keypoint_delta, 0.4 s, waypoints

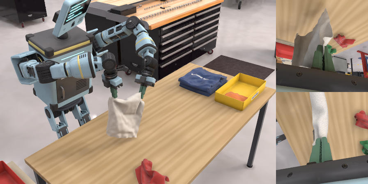R -142 781 1291, 7 99 9, 69 2 -72, 2. L -3 871 1421, -28 79 -54, 88 -2 -48, 2. Base. Camera 1138, -1 51 86, 100 2 0

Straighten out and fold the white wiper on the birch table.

R507527487516498511511497519 L519454492512532555522532555 B500500500
